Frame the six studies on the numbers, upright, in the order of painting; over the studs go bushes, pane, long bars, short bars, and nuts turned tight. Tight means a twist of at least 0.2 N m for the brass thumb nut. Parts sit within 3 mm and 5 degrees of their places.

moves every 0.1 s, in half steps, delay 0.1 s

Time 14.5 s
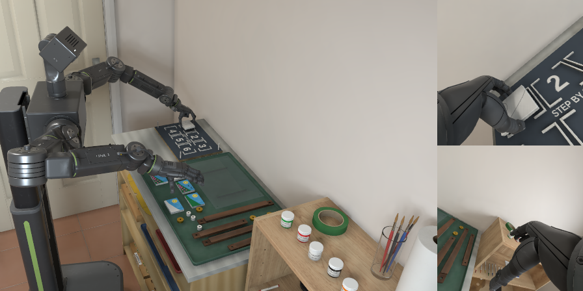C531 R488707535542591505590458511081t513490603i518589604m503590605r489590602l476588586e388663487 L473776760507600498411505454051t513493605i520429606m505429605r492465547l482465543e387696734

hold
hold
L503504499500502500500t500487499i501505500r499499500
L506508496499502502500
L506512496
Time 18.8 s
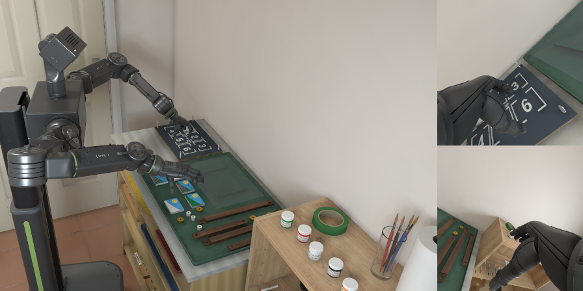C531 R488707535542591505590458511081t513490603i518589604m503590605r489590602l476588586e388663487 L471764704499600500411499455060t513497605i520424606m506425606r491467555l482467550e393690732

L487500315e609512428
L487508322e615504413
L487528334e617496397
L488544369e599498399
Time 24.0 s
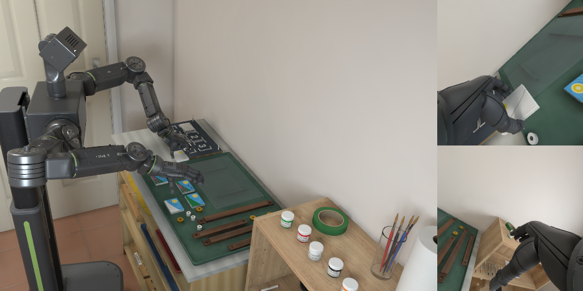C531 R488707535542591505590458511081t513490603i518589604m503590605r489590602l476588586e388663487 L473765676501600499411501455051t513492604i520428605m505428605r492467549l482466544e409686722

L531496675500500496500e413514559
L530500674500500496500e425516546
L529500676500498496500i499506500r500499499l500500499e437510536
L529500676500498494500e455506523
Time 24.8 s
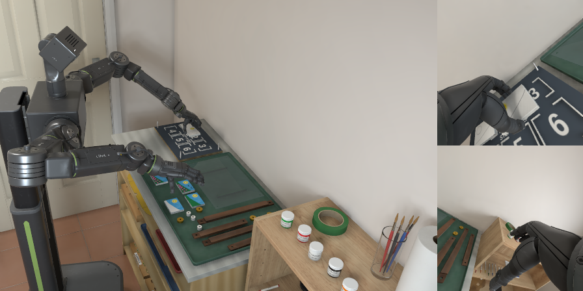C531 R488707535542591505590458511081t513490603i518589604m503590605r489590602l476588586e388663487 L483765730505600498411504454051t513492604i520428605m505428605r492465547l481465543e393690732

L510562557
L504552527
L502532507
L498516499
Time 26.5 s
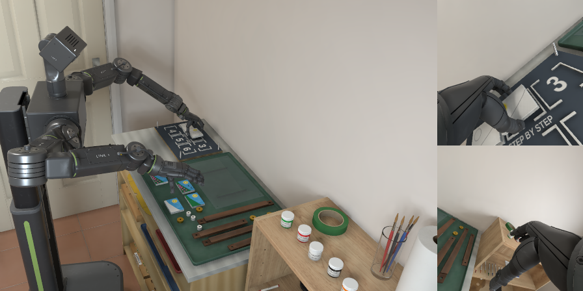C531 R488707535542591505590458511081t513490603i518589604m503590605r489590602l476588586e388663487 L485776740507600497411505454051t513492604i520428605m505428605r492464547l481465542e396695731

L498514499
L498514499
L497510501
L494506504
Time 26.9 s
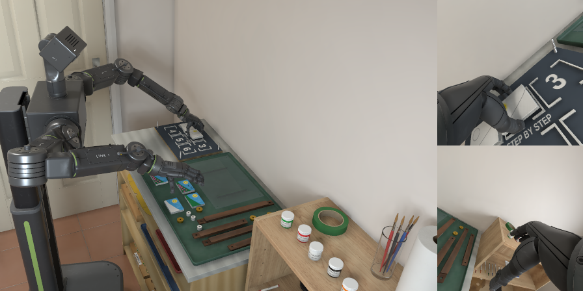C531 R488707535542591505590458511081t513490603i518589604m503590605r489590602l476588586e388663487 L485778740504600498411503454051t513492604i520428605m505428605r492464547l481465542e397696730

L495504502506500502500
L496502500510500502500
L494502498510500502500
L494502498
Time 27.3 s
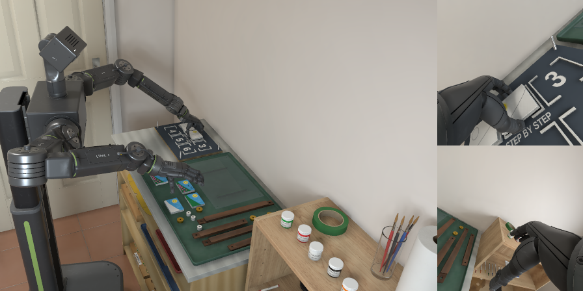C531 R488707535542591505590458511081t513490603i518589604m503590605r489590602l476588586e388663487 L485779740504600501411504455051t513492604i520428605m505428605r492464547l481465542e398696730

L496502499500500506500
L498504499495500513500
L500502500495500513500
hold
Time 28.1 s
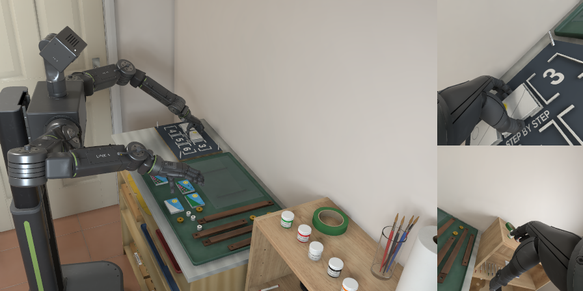C531 R488707535542591505590458511081t513490603i518589604m503590605r489590602l476588586e388663487 L484779740497600501411498455052t513492604i520428606m505428605r492464547l481465542e400696728

Lt500494500i500503500m500504500
Lt500499500i500500501m500501500
Lt500501500i500499500m500499500
Lt500502500i500499500m500498500
Lt500502500i500498500m500498500
L498500499t500503500i500497500m500498500
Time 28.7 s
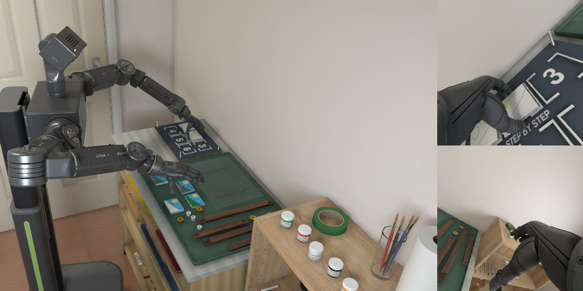C531 R488707535542591505590458511081t513490603i518589604m503590605r489590602l476588586e388663487 L484779740497600501411498455056t513494604i520426606m505426605r492464547l481465542e400696728

Lt500503500
Li500500499r500502502l500500501
L498494499r500503503l501502502
L498486499i500501500
L497464492r500500502l501502502
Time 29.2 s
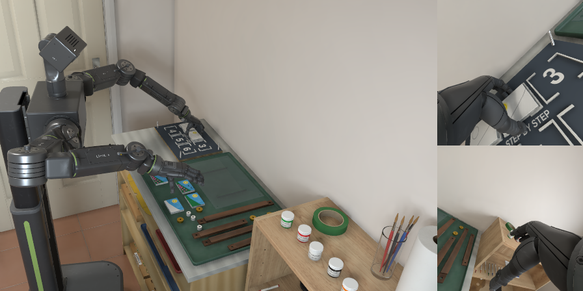C531 R488707535542591505590458511081t513490603i518589604m503590605r489590602l476588586e388663487 L484779740497600501411498455060t513497604i520425605m505424605r492467549l482466544e400696728

L495436479r500499504l500500504
L492420448
L488420408r500501503l500500502
L486438370r500500502l500500501
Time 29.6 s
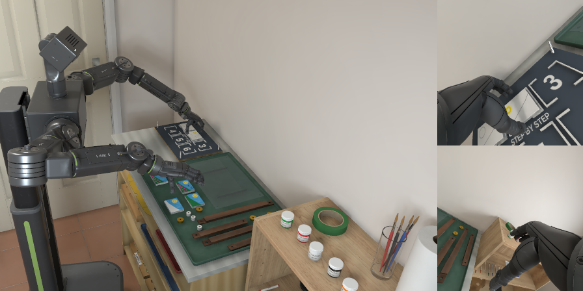C531 R488707535542591505590458511081t513490603i518589604m503590605r489590602l476588586e388663487 L484770735497600501411498455060t513497604i520425606m505424605r492466553l482467548e396691731

L483462343l500500501e514482492
L482482330498500499500r500500501e532490482
L481494326r500500501l500500501e547494473
L480498323l500500501e562500462
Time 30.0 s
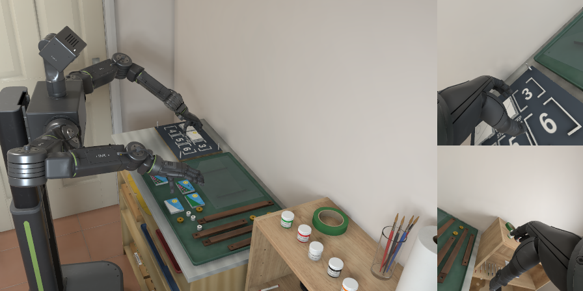C531 R488707535542591505590458511081t513490603i518589604m503590605r489590602l476588586e388663487 L482764715498600501411498455060t513497604i520425606m505424605r492466554l482467549e398689730

L480500323e572502451
L480498323e577506444
L479498325e584508432
L481498326499500497500e587510420
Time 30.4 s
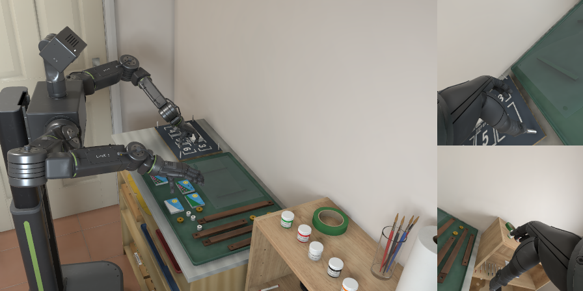C531 R488707535542591505590458511081t513490603i518589604m503590605r489590602l476588586e388663487 L479764684498600500411498454060t513497604i520425606m505424605r492466555l482467549e411689721

L479500325e595492397
L480500323e601464372
L479498325e595444352
L480498328e585442335
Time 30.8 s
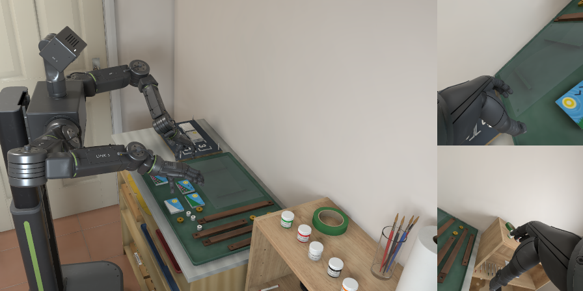C531 R488707535542591505590458511081t513490603i518589604m503590605r489590602l476588586e388663487 L477764656499600500411499454060t513497604i520425606m505424605r492466555l482467550e427685703

L480498328e567466337
L480496328e552484336
L479500327e538508345
L479510336499502497500e526542364
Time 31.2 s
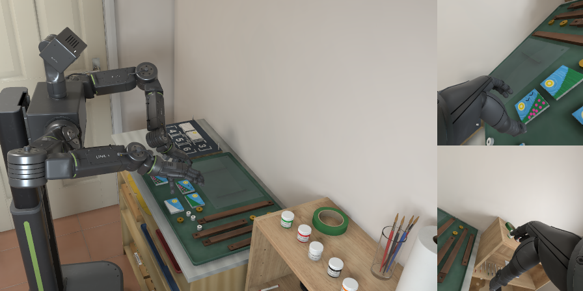C531 R488707535542591505590458511081t513490603i518589604m503590605r489590602l476588586e388663487 L475764632499600500411499454060t513497604i520425606m505424605r492466555l482467550e435681683

L481530349e518568376
L485546383
L489552423
L492542459498500499500
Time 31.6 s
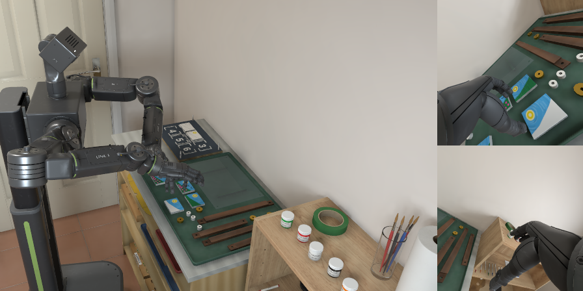C531 R488707535542591505590458511081t513490603i518589604m503590605r489590602l476588586e388663487 L472769605500600501411500455060t513497604i520425606m505424605r492466555l482467550e438691660

hold
hold
L497502501
hold
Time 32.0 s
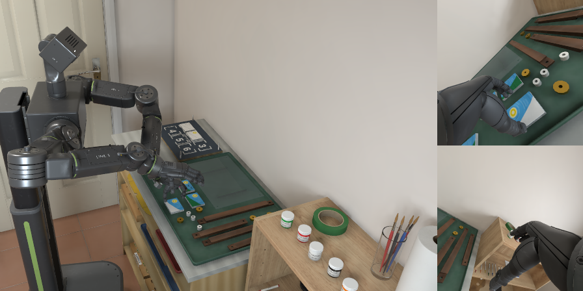C531 R488707535542591505590458511081t513490603i518589604m503590605r489590602l476588586e388663487 L472773602500600500411500455060t513497604i520425606m505424605r492466555l482467550e438694657

L497500501
hold
hold
L497500503
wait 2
L497508503
L497516503e499522504
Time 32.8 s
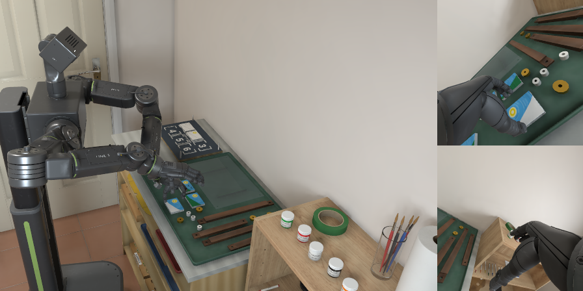C531 R488707535542591505590458511081t513490603i518589604m503590605r489590602l476588586e388663487 L472773602500600500411500455060t513497604i520425606m505424605r492466555l482467550e438694658

L497530503e497536503
L497540503e495546502
L499540504e494544498
L497534501e494536498
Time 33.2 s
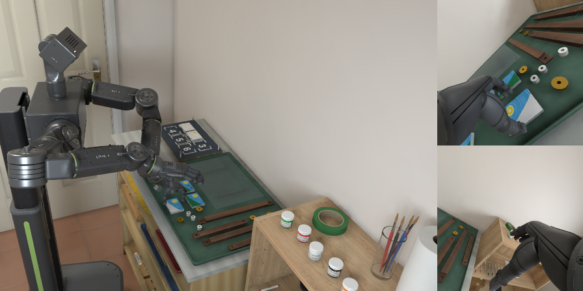C531 R488707535542591505590458511081t513490603i518589604m503590605r489590602l476588586e388663487 L472778602500600500411500455060t513497604i520425606m505424605r492466555l482467550e438700658

L497522501
hold
hold
hold
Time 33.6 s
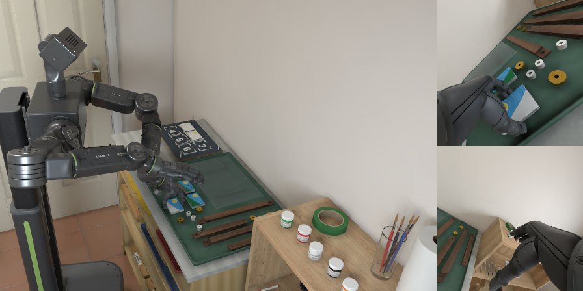C531 R488707535542591505590458511081t513490603i518589604m503590605r489590602l476588586e388663487 L472782602500600500411500455060t513497604i520425606m505424605r492466555l482467550e437703658

Lt500497500i500502500m500503500
Lt500495500i500504500m500505500
hold
Lt500495500i500504500m500505500
Lt499500500i500499500m500501500
Lt500495500i500501500m500502500
Lt500490500i500504500m500504500r500500498l501500498
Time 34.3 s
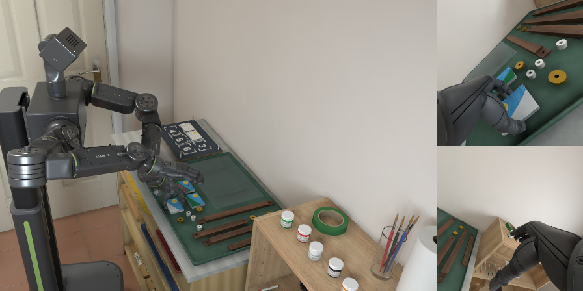C531 R488707535542591505590458511081t513490603i518589604m503590605r489590602l476588586e388663487 L472782602500600500411500455054t513494605i520427606m506428605r492466555l482467549e437703658

Lt501486499i499506500m500506499
L497498501t501488499r500500497
L497492501t501488499i499507500m500508499l501500498
L497480503r500500498e503482497
L499458508t500488499r500500498l500500498e506460507
L501442520m500507499r500500498l500500498e508444514
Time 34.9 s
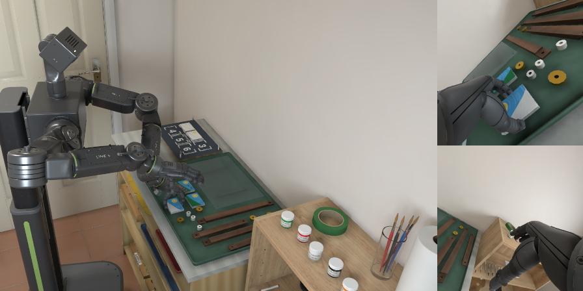C531 R488707535542591505590458511081t513490603i518589604m503590605r489590602l476588586e388663487 L472780602500600500411500455051t513492604i520428606m506428605r492467552l483467546e437701658

L510448553e505456553
L516468592r500500498l500499498e501468580
L526486632499500497500e496458606
L531494660e486454619
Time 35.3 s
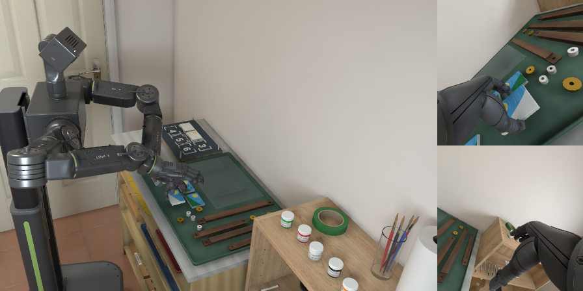C531 R488707535542591505590458511081t513490603i518589604m503590605r489590602l476588586e388663487 L473773611500600500411500455051t513492604i520428606m506428605r492467549l482467544e438694669

L533488676499500497500i500506500r499499499l500499499e476452630
L534478680499498497500
L533464682
L533454682500498496500
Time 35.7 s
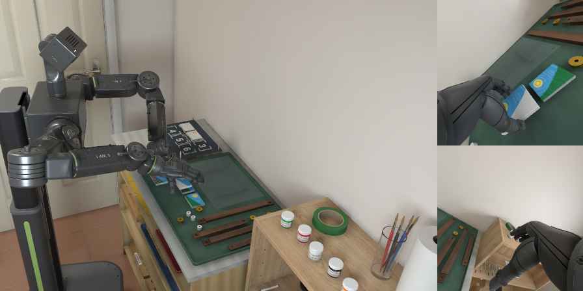C531 R488707535542591505590458511081t513490603i518589604m503590605r489590602l476588586e388663487 L479771637502600499411501455051t513492604i520428606m506428605r492466548l482465543e433686690

L535456683r500499499
L536462681500500496500e421490622
L534478680e420506608
L535486683e417524599
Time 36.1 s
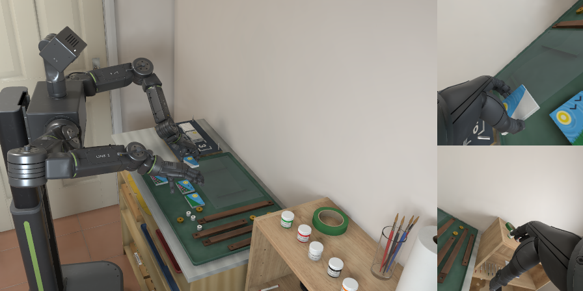C531 R488707535542591505590458511081t513490603i518589604m503590605r489590602l476588586e388663487 L485765666504600498411502454051t513492604i520428606m506428605r492465547l482465543e421683710

L535494683500500496500e424526582
L534498684e429520567
L533502682e445512548
L530510672500500496500e456524537
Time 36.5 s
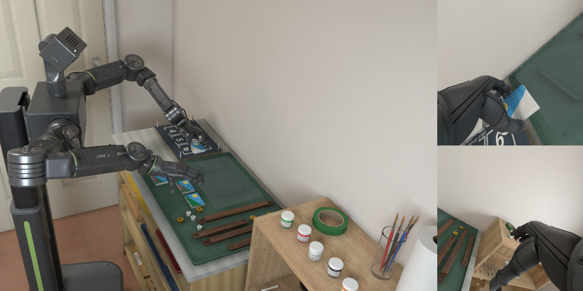C531 R488707535542591505590458511081t513490603i518589604m503590605r489590602l476588586e388663487 L491764694505600498411503455051t513492604i520428606m506428605r492465547l482465543e409686722

L527532643e476538519
L519556608
L511564566
L505556532501498498500
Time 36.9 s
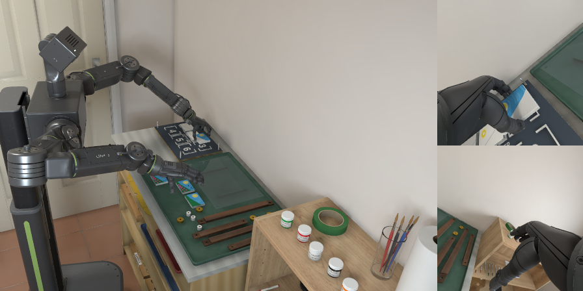C531 R488707535542591505590458511081t513490603i518589604m503590605r489590602l476588586e388663487 L495770717506600497411504455051t513492604i520428606m506428605r492465547l482465543e406692724

L501534509
hold
hold
hold
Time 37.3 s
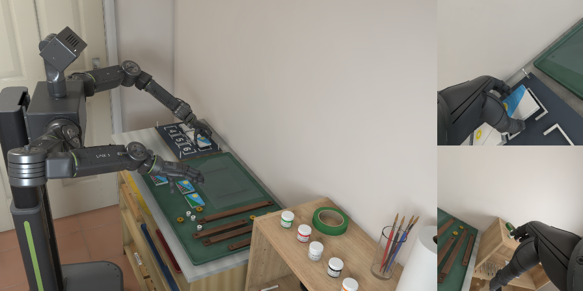C531 R488707535542591505590458511081t513490603i518589604m503590605r489590602l476588586e388663487 L495775719506600497411505454051t513492604i520428606m506428605r492465547l482465543e407695724

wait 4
L498498499
hold
hold
L500504500
L501510498499500502500
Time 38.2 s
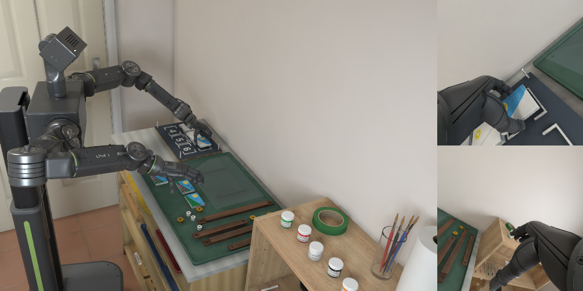C531 R488707535542591505590458511081t513490603i518589604m503590605r489590602l476588586e388663487 L495776719507600498411505454051t513492604i520428606m506428605r492465547l482465543e407695724

L501514498
L500514500
L497510501
L494504504
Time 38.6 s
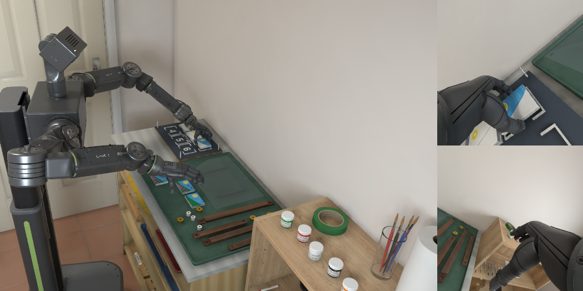C531 R488707535542591505590458511081t513490603i518589604m503590605r489590602l476588586e388663487 L496778719506600497411504454051t513492604i520428606m506428605r492465547l482465543e408697723

L495502502506500502500
L496502500510500502500
L494502498510500502500
L495502496507500503500
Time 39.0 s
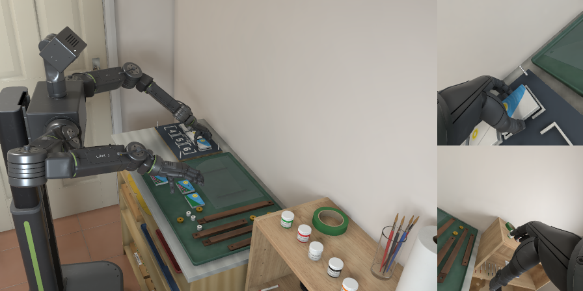C531 R488707535542591505590458511081t513490603i518589604m503590605r489590602l476588586e388663487 L495778719505600501411505454051t513492604i520428606m506428605r492465547l482465543e409697722

L496504499499500508500
L498504499495500513500
hold
L500502500497500507500
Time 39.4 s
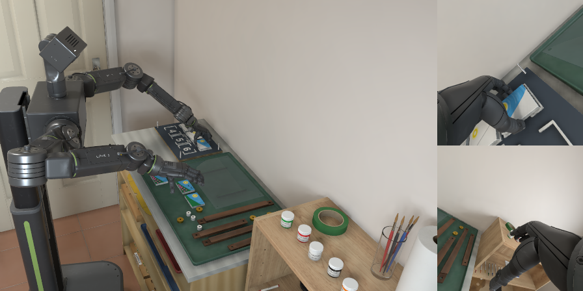C531 R488707535542591505590458511081t513490603i518589604m503590605r489590602l476588586e388663487 L495779719500600500411500454051t513492604i520428606m506428605r492465547l482465543e410697721

hold
hold
hold
hold
Lt500494500i500503500m499503500
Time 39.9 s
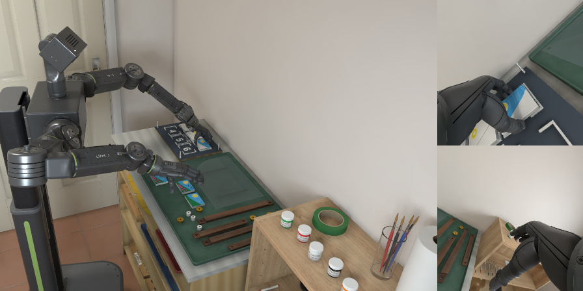C531 R488707535542591505590458511081t513490603i518589604m503590605r489590602l476588586e388663487 L495779719498600500411498454054t513494604i520427606m506427606r492465547l482465543e411697721

Lt500499500i500500501m500500501
Lt500501500i500499500m500499500
Lt500501500i500498500m500498500
Lt500502500i500498500m500498500
Lt500503500i500497500m500497500
Li500499500
Li500501500m501497500
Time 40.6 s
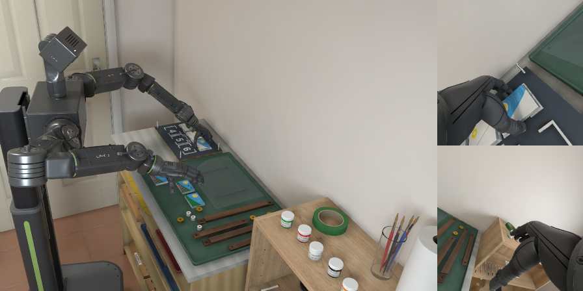C531 R488707535542591505590458511081t513490603i518589604m503590605r489590602l476588586e388663487 L495779719498600500411498454059t513496604i520424606m506424605r492465547l482465543e411697721

L497494501e505494498
L497486501e500486500
L497464492t500501500r500500501l500500501
L496438481i500499500m499501500r500501503l500500502
L495422451l500501503
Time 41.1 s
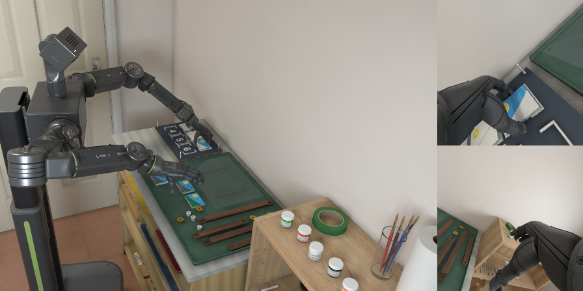C531 R488707535542591505590458511081t513490603i518589604m503590605r489590602l476588586e388663487 L495777718498600500411498454060t513497605i520426606m506423606r492465548l482465543e410693721

L495422412i500499499r500501506l500502505e503458497
L493438378l500501503e520460482
L493462352l500500502e536476467
L492480336r500500502l501500501e551484451
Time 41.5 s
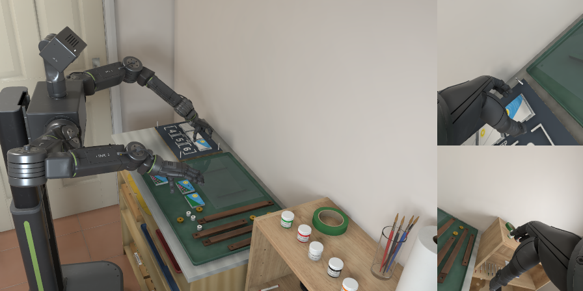C531 R488707535542591505590458511081t513490603i518589604m503590605r489590602l476588586e388663487 L495766705499600500411499454060t513498605i520425605m505424606r492466554l482467548e412687720

L490494331l501500502e560498439
L491496329e563502430
L489500329e565504420
L491500329499502497500e563506413
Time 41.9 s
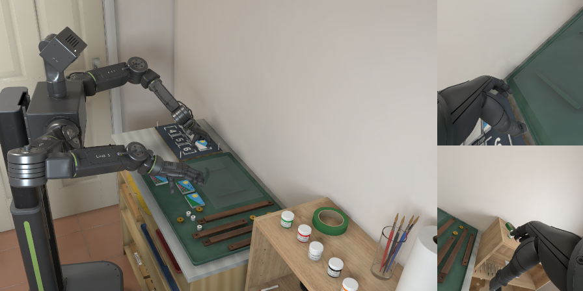C531 R488707535542591505590458511081t513490603i518589604m503590605r489590602l476588586e388663487 L494764678498600500411499454061t513498605i520425605m505424606r492466555l482467550e422687710

L491500329e563510404
L491498329e560514394
L491498329e557518385
L489498329e550518376
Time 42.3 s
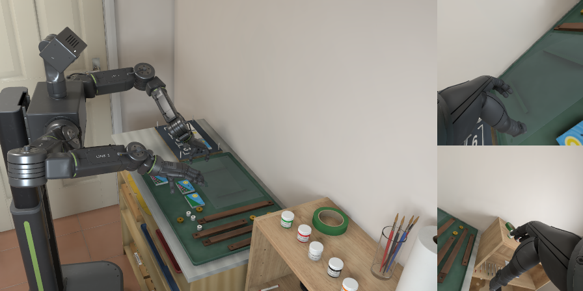C531 R488707535542591505590458511081t513490603i518589604m503590605r489590602l476588586e388663487 L493764651499600500411499455061t513498605i520425605m505424606r492466555l482467550e431689694

L488500330e541518370
L489510339
L489532355e519552377
L492546386501500498500e508576400
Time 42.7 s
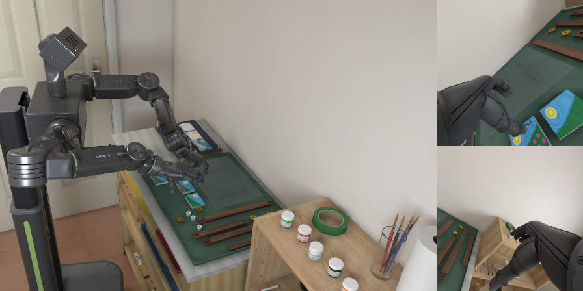C531 R488707535542591505590458511081t513490603i518589604m503590605r489590602l476588586e388663487 L492765628499600500411499455061t513498605i520425605m505424606r492466555l482467550e437691679

L494552425e497580435
L495542462e494564466
Le494538487
hold
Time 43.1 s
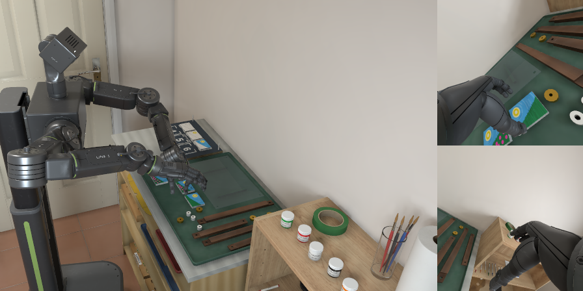C531 R488707535542591505590458511081t513490603i518589604m503590605r489590602l476588586e388663487 L492772612499600500411500454061t513498605i520425605m505424606r492466555l482467550e437703666

hold
L497500501
hold
hold
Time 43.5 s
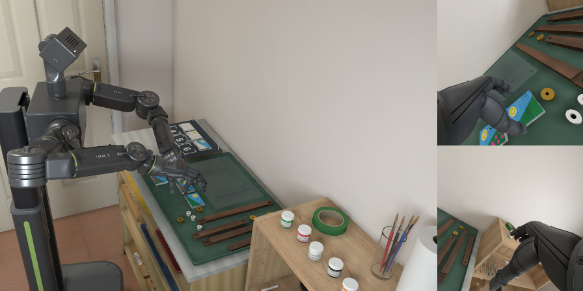C531 R488707535542591505590458511081t513490603i518589604m503590605r489590602l476588586e388663487 L492773612500600500411500455061t513498605i520425605m505424606r492466555l482467550e437704665

L499508502
L499516502e494524498
L499530502e491540496
L497538501e487552495
L497540501e485552494
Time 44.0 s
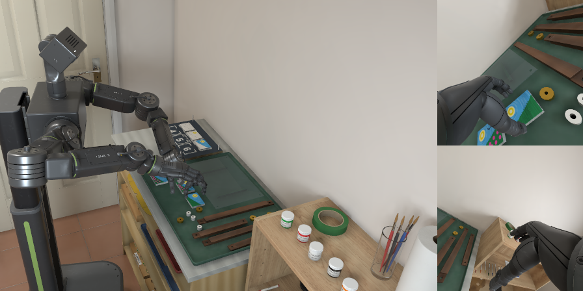C531 R488707535542591505590458511081t513490603i518589604m503590605r489590602l476588586e388663487 L492776612500600500411500455061t513498605i520425605m505424606r492466555l482467550e436709665

L497534501e487542495
L497522501
L497512503
hold
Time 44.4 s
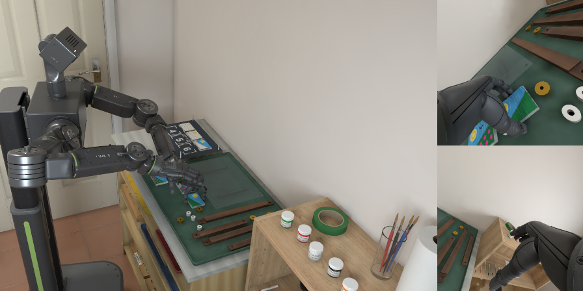C531 R488707535542591505590458511081t513490603i518589604m503590605r489590602l476588586e388663487 L492782612500600500411500455061t513498605i520425605m505424606r492466555l482467550e434714665

hold
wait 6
Lt500495500i500506500m500505500
hold
Lt500495500i500506500m500505500
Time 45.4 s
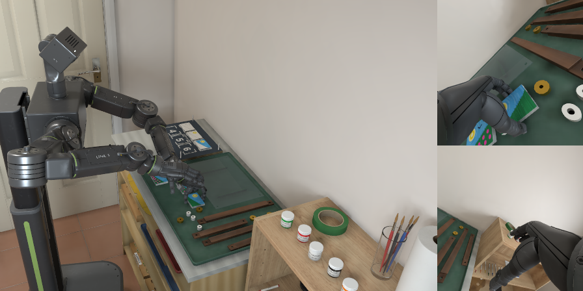C531 R488707535542591505590458511081t513490603i518589604m503590605r489590602l476588586e388663487 L492782612500600500411500455056t513496605i520427605m505426605r492466555l482467550e434714665

Lt499500500i500501500m500505500
Lm500505500
Lt500498500i499502500m500501500
Lt501491500i499504500m500501499r500500499
Lt501486500i499506500m500503499r500500497l500500498
L497496503t501486499i500506500m500505499
